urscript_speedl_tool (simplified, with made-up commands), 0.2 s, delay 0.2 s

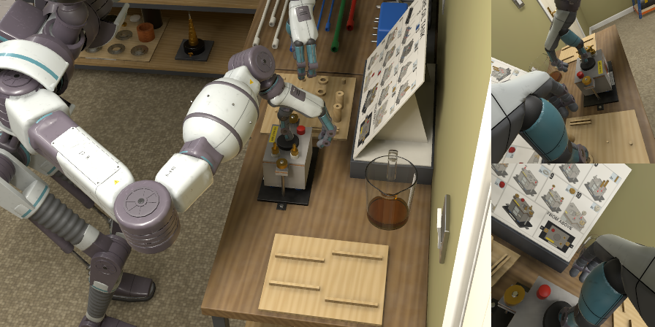R 56 1247 1373, 0 100 1, 98 0 -20, 60, tips 21 18 153, 30 98 154, 5 98 154. L 60 1208 1617, 0 100 1, -22 -1 98, 64, tips 21 -16 153, 34 -100 155, 9 -100 155. Base. Camera 2238, -5 70 72, 100 7 0

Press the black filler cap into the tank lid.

right: speedl(in_tool([0.002, -0.003, 0.006, -0.01, -0.03, 0.00]), a=5)
right: rq_move(128)
right: set_thumb([0.000, 0.000, 0.000])
right: set_index([0.000, 0.000, 0.000])
right: set_middle([0.000, 0.000, 0.000])
left: speedl(in_tool([0.000, 0.000, 0.000, 0.00, 0.00, 0.00]), a=5)
left: rq_move(117)
left: set_thumb([0.000, 0.000, 0.000])
left: set_index([0.000, 0.000, 0.000])
left: set_middle([0.000, 0.000, 0.000])
set_base([0.000, 0.000, 0.00])
